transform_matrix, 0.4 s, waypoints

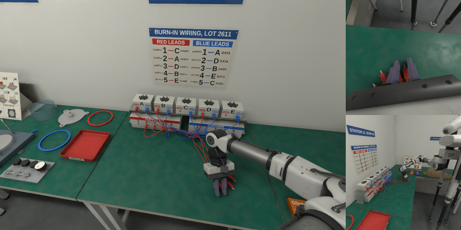R 569 -145 27, -52 -17 -84, -33 94 1, 20. Base. Head 7 39. Camera 255 11 660, 77 10 -63, 13 -99 0
matrix: -0.791 -0.329 -0.516 0.569 -0.282 0.944 -0.171 -0.145 0.543 0.011 -0.840 0.027; gripper: 0.020
base: 0.000 0.000 0.000
head: 0.126 0.675

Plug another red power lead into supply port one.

matrix: -0.794 -0.324 -0.514 0.587 -0.276 0.946 -0.170 -0.139 0.541 0.007 -0.841 0.014
